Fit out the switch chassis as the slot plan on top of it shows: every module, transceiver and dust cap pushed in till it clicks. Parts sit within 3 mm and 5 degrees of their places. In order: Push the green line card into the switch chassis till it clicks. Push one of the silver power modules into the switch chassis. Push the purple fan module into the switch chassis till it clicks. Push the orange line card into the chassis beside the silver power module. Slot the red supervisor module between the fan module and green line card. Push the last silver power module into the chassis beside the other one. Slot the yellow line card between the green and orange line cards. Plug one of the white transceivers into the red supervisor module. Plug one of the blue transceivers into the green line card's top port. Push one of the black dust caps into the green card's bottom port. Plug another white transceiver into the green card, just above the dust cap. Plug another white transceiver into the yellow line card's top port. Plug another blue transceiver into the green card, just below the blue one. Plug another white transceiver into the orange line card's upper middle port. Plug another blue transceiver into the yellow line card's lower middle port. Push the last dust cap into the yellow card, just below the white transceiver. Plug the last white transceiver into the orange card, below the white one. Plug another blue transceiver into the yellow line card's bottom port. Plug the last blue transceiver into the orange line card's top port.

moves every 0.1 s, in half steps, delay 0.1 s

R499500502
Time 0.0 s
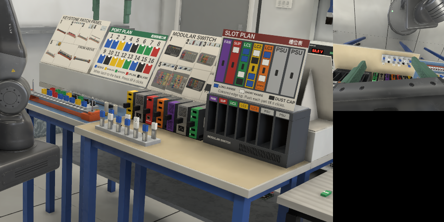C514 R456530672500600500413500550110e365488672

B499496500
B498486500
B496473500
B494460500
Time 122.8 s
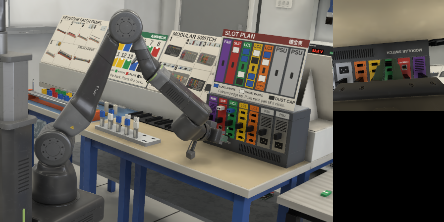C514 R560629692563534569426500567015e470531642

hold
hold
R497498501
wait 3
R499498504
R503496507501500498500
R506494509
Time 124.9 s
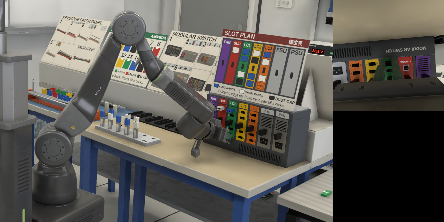C514 R564628697564533570426500567015e472532644

R510498514
hold
hold
R501498506
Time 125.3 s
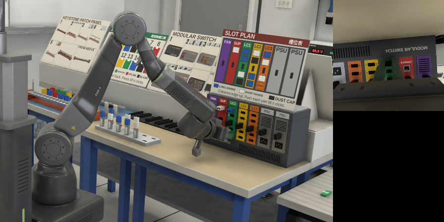C514 R565628697564533570426500567015e473532645

R499498502500500500515
hold
hold
hold
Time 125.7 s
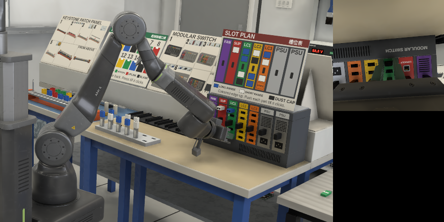C514 R565628698564533570426500567030e472532645

R495500497
R480498479
R463498462
R448496455499500502500
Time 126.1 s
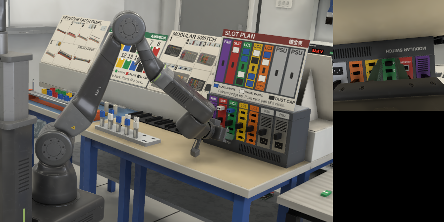C514 R563628695564533570426500567030e472532644

R442498460494498505500
R441498484487498513500
R443498505479500520500
R443496517474500524500
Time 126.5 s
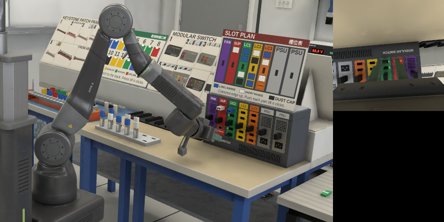C514 R551628689561542568426500567030e462527641

R439494519471500524500
R438492520470500526500
R437490522470500526500
R437490522470502526500
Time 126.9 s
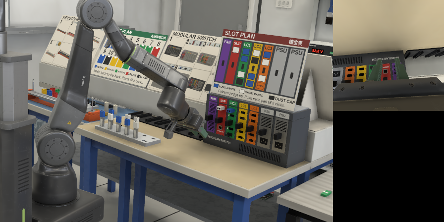C514 R538627693550565557425500566030e446521646

R436492519470502526500
R436490519470500526500
R434492518470500526500
R434492518470500526500
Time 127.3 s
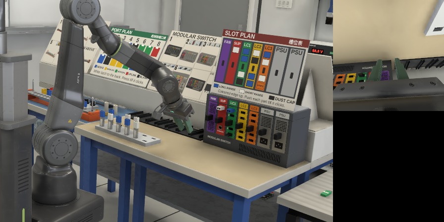C514 R524625697536584541425500567030e434519647

R435490516470502526500
R435488516472502527500
R434488518473500525500
R433490517472500527500
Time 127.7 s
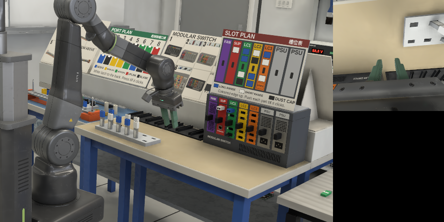C514 R510622701520596521426500567030e430519648

R433488517472500527500
R433488517472500527500
R433488517472500527500
R433486517471500529500
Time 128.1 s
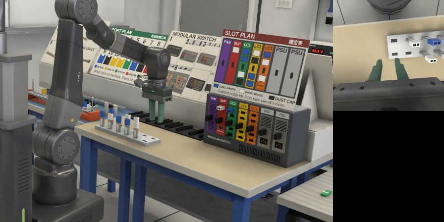C514 R496620704502600500426501567030e431519651

R434486518472498530500
R440488517476498525500
R448492515480500523500
R462502510486500517500
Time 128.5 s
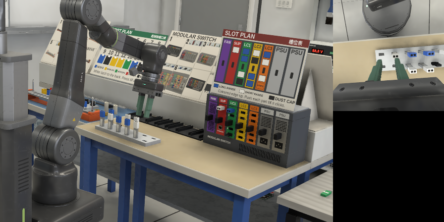C514 R483617708484597481426501567030e433521659

R475514505489500512500
R487512501
hold
hold
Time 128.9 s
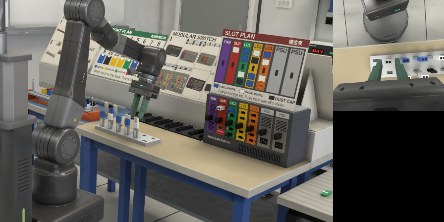C514 R479619709477594474426500567030e435522664

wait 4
R501498498
hold
hold
R498500499
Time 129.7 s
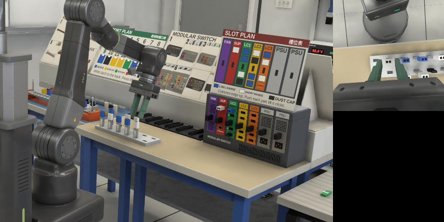C514 R479619709477594475426500567030e435522664

R498502499
R498514499
R498524499
R498530499
R498528499
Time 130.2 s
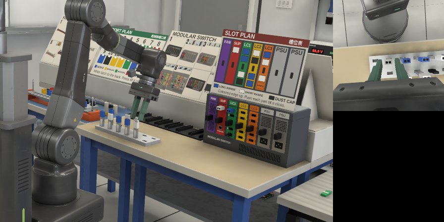C514 R479622709477594475426500567030e436523665

R498524499
R500518500
R500512500
hold
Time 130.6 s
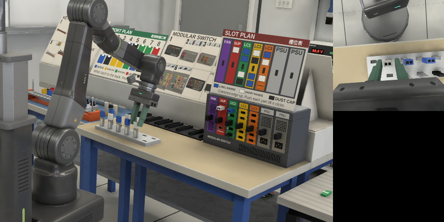C514 R479627709477594475426500567030e437523667

hold
R499498497500500500470
hold
hold
hold
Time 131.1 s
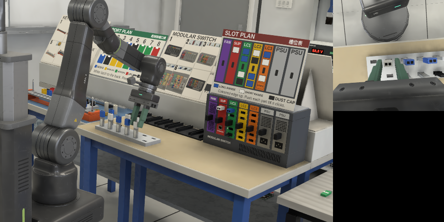C514 R479628709477594475426500567024e438524667

hold
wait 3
R498476499
R501454498501500498500
R512448493506500495500
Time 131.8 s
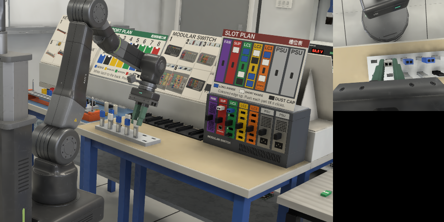C514 R479625709477594475426500567018e437523666

R522460489512500489500
R536480483518500484500
R546498478522500479500
R553508476525500478500
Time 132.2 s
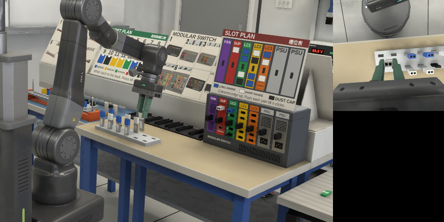C514 R485618706486598485426500567018e433521659

R554508474527500475500
R556506475527500475500
R555504477527500475500
R556506475528502473500
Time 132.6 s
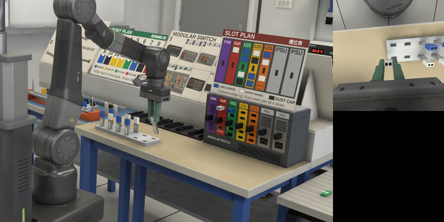C514 R497620701503600504426499567018e430519650

R556506475528502473500
R556504475527500475500
R556502475525500474500
R555502477528500473500
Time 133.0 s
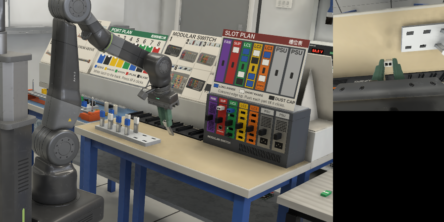C514 R509621696521595524426499567018e427518645

R553502476527500475500
R554502474527500475500
R554502474527500475500
R554502474527500475500
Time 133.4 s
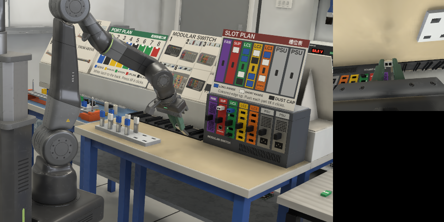C514 R519622692536584540426500567018e427518642

R554502474527500475500
R553500476527500475500
R553500476527500475500
R551498475527500475500
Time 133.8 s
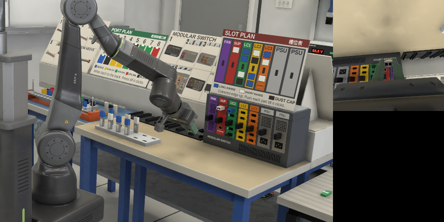C514 R533623685551564557426500567018e434519642

R551496475527500475500
R549494478526500476500
R546494486522500479500
R547496503516500484500
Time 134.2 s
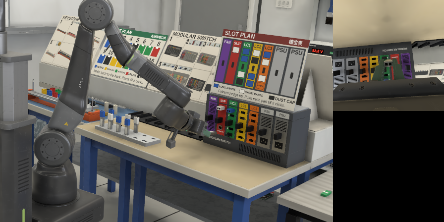C514 R544622680561543567426500567018e448522639

R547498523512500489500
R540498530
R527498528
R510498517
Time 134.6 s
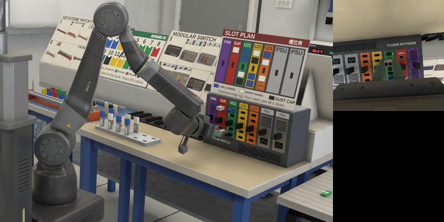C514 R553622684563534569426500567018e459526638

hold
R498498499
hold
hold
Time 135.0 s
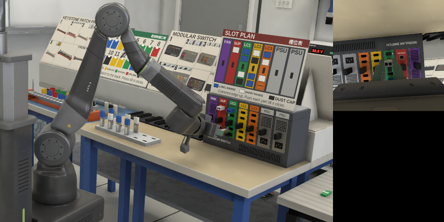C514 R554622685563534569426500567018e460526639

R502498504
R504498508
R506500509501500498500
R506500509
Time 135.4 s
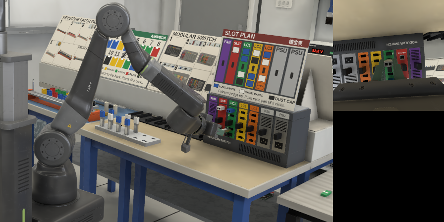C514 R555622686563534569426500567018e461526640

R506500509
R506498509
R506498509
R506498509
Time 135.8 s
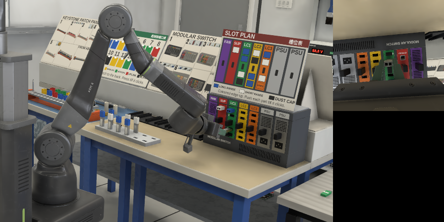C514 R557622688564534570426500567018e462527640

R504498508
R504498508
R506498509
R506498509
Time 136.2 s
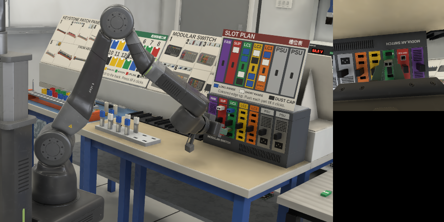C514 R558622690563533570426500567018e463527641

R506498509
R506498509
R506500509
R504500508
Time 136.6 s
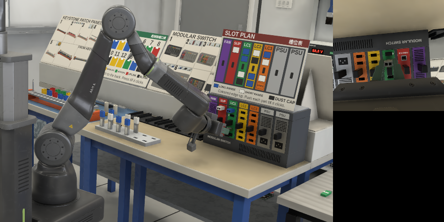C514 R560622692564534570426500567018e464528642

R504498508
R506498509
R508498510
R508500510
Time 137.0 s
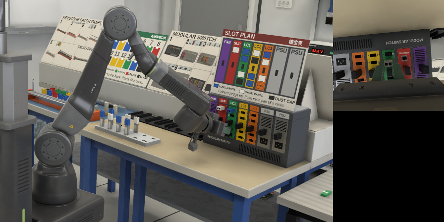C514 R561622693563534570426500567018e465528643

R508498510
R509498511
R511498515
R511500515
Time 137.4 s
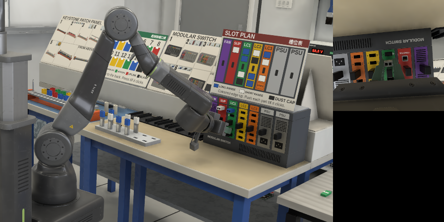C514 R563622695563534570426500567018e466529643

R510500514
R510500514
R511500515
R510500514
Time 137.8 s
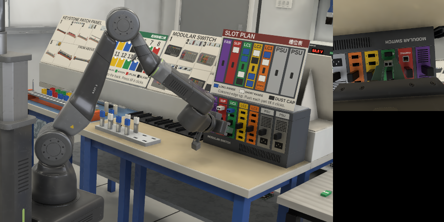C514 R564622696564533570426500567018e467529644

R510500514
R510500514
hold
hold
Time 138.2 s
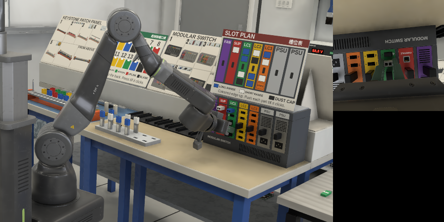C514 R565622698564534570426500567018e468530645

R504500505
R499500502500500500514
R499500502500500500512
hold
hold
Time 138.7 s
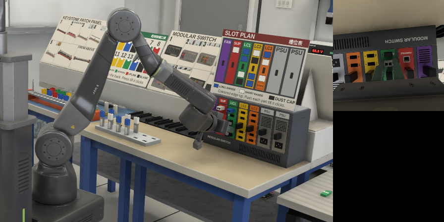C514 R565622698563534570426500567018e468530645

hold
hold
R493496495
R480498479
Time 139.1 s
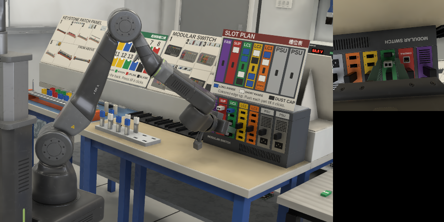C514 R566622698563534570426500567030e468530645

R463498462
R450498456496498502500
R442498465493498507500
R441500491487500513500
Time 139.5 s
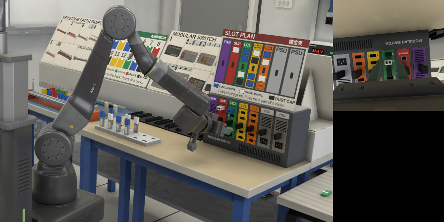C514 R559622691563535569426500567030e463527642

R444500515480500518500
R441500530475500522500
R437500532471500524500
R436498534470500526500
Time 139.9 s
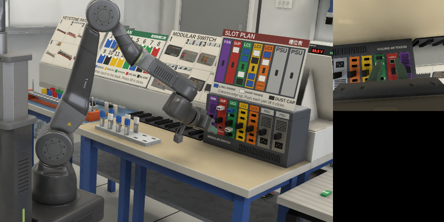C514 R547622693557551564426499567030e450522644

R436496534470500526500
R435496535470500526500
R435496535471502524500
R436496534471502524500
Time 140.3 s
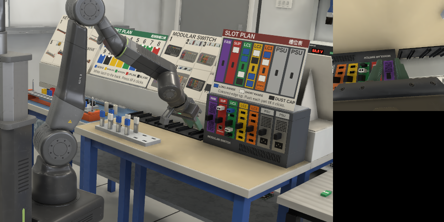C514 R533622700545573551425500566030e437520647

R435496531470500526500
R435496528472500527500
R434496530472502527500
R433494531470502526500
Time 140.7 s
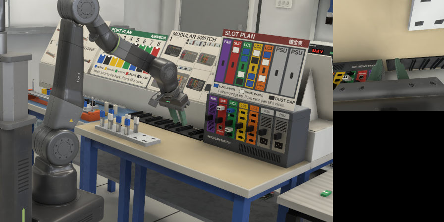C514 R519621707530589534425500567030e432519649

R433494531470500526500
R434494530472500527500
R434494530472500527500
R433492531472500527500
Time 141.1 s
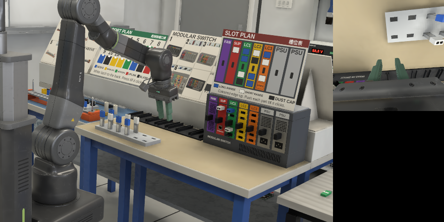C514 R505620713513598513426501567030e433520654

R430492532474500528500
R431490530474500528500
R434490530474500528500
R439494529475500526500
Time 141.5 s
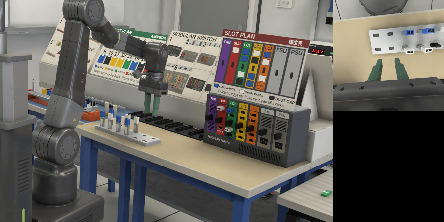C514 R490618720494600492426501567030e435522663

R449498525478498521500
R462506517484500516500
R474514509490500510500
R488512504
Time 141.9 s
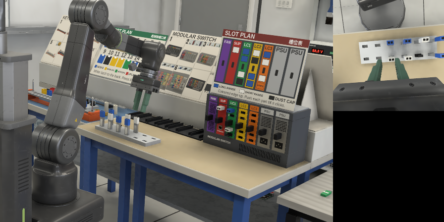C514 R480617725480595476426501567030e438525673

R496504499501500503500
hold
hold
R501512498
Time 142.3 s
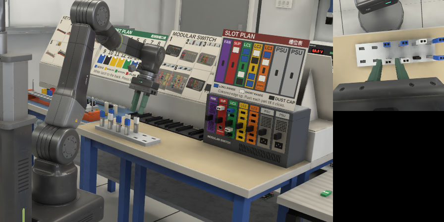C514 R478619726477594475426500567030e438526674

R501524498
R499530497
R498528499500500500500
R498524499
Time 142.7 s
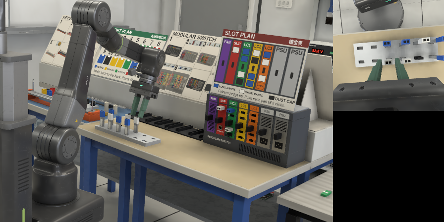C514 R478623726477594475426500567030e439527676

R498518499
R499510497
hold
hold
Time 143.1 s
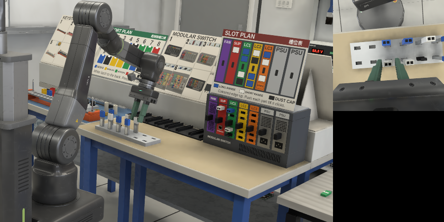C514 R478628726477594475426500567030e440528678

R498498499500500500470
hold
hold
hold
hold
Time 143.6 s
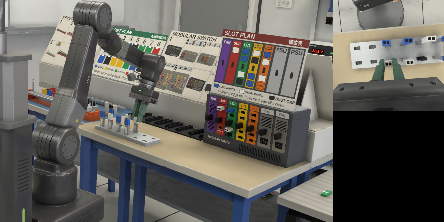C514 R478628726477594475426500567019e440528678

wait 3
R499476497
R502452497501500498500
R512446489506500495500
R525456481511500491500
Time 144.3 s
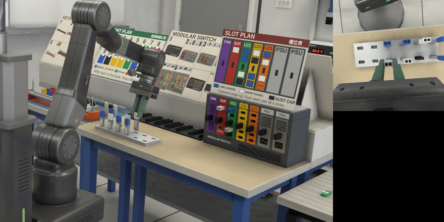C514 R478623726477594475426500567018e439527675

R540472469517500485500
R550486462522500479500
R558492457524500475500
R561492457527500475500
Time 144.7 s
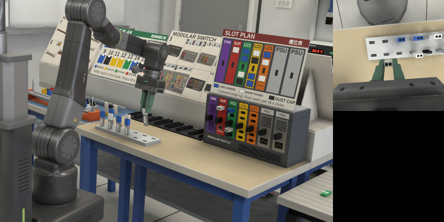C514 R488617719490599489426500567018e436523665

R564492456527500475500
R563490454527500475500
R563490454528500473500
R562490455528500473500
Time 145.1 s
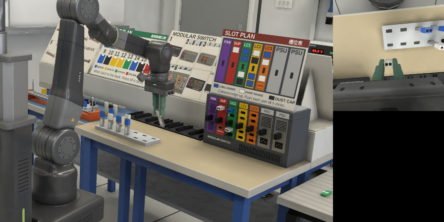C514 R502615710507599509426499567018e432520653

R562490455527500475500
R562490455525500474500
R562488455525500474500
R562488455527500475500
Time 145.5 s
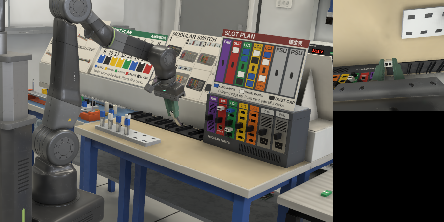C514 R515613700525592528426500567018e427518645

R562488455529500476500
R562488455527500475500
R562486455527502475500
R562486455527502475500
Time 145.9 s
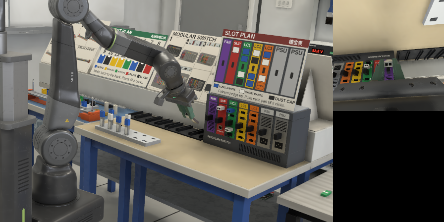C514 R529611691541579546425500567018e427518641

R560486454527500475500
R560486454527500475500
R560484454527500475500
R559484456527500475500
